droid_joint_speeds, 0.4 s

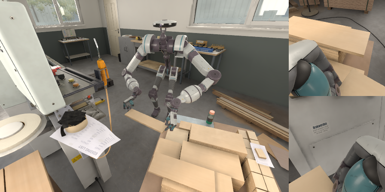R joints 46 38 -49 108 -16 -71 134, 699 -185 575, 57 34 -75, 50 -87 -1, 0, tips 30 54 100, 26 61 154, 8 55 93. L joints 79 52 -77 94 24 -51 116, 791 272 580, 21 -42 -88, -74 -66 13, 0, tips 29 -55 100, 25 -64 155, 9 -55 93. Torso joints 354. Base. Camera 1640 475 1461, -77 -37 -52, -42 91 -3

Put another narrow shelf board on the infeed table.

[0.00, 0.00, 0.00, 0.00, 0.00, 0.00, 0.00, 1.00, 0.000, 0.000, 0.000, 0.000, 0.000, 0.000, 0.000, 0.000, 0.000, 0.00, 0.00, 0.00, 0.00, 0.00, 0.00, 0.00, 1.00, 0.000, 0.000, 0.000, -0.003, -0.003, 0.004, 0.000, 0.000, 0.000, 0.000, 0.112, -0.148, -0.250]
